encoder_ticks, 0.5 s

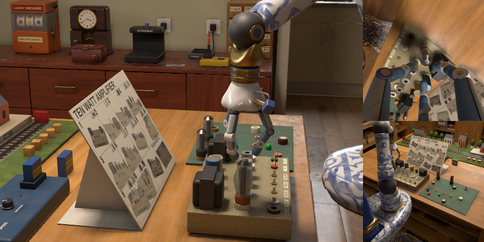R joints -40 22 -2 95 1 62 31, 422 295 181, 1 1 -100, 99 12 1, 42, tips 0 -29 147, 26 15 147, -25 15 146. Torso joints 510. Base. Camera 341 1435 594, 17 -94 -30, -98 -18 0
1588,2297,2028,3134,2059,2752,2406,42,0,-29,147,26,15,147,-25,15,146,510,0,0,2048

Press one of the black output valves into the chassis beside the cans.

1742,2260,2026,3191,2055,2737,2057,40,0,-28,147,25,14,147,-25,14,147,510,0,0,2048
